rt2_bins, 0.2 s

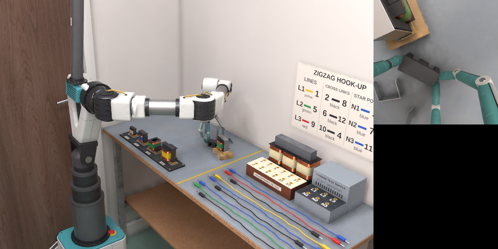R 605 -173 829, 0 0 -100, -46 89 0, 47, tips 0 -69 200, 9 4 200, -9 4 200. Base. Camera -622 -1761 1837, 51 75 -42, 82 -57 0

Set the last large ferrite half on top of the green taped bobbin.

0 128 128 135 128 128 136 208 128 128 128 128 128 128 128 128 128 128 128 128
